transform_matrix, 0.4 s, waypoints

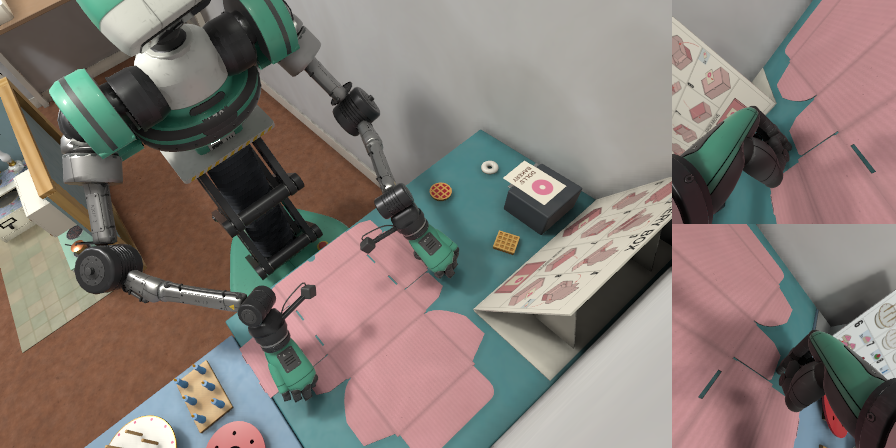R 622 -194 755, 0 -19 -98, 100 -1 0, 0, tips 21 44 81, 17 50 125, 6 43 74, -10 40 66, -22 39 60. L 624 189 755, 1 19 -98, -100 0 -1, 0, tips 21 -44 80, 17 -50 125, 6 -44 74, -10 -40 66, -22 -38 59. Camera 921 -145 1633, -53 23 -82, 60 78 -17
right matrix: 0.007 1.000 0.004 0.622 0.982 -0.006 -0.190 -0.194 -0.190 0.005 -0.982 0.755; gripper: 0.000; thumb: 0.021 0.044 0.081; index: 0.017 0.050 0.125; middle: 0.006 0.043 0.074; ring: -0.010 0.040 0.066; little: -0.022 0.039 0.060
left matrix: 0.001 -1.000 0.006 0.624 -0.983 0.001 0.185 0.189 -0.185 -0.006 -0.983 0.755; gripper: 0.000; thumb: 0.021 -0.044 0.080; index: 0.017 -0.050 0.125; middle: 0.006 -0.044 0.074; ring: -0.010 -0.040 0.066; little: -0.022 -0.038 0.059

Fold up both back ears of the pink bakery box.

right matrix: 0.006 1.000 0.000 0.622 0.982 -0.006 -0.190 -0.196 -0.190 0.001 -0.982 0.753; index: 0.018 0.044 0.123; middle: 0.006 0.043 0.075; ring: -0.010 0.041 0.066
left matrix: 0.002 -1.000 0.004 0.624 -0.982 -0.001 0.186 0.191 -0.186 -0.004 -0.982 0.753; index: 0.016 -0.052 0.125; middle: 0.006 -0.044 0.075; ring: -0.010 -0.040 0.067
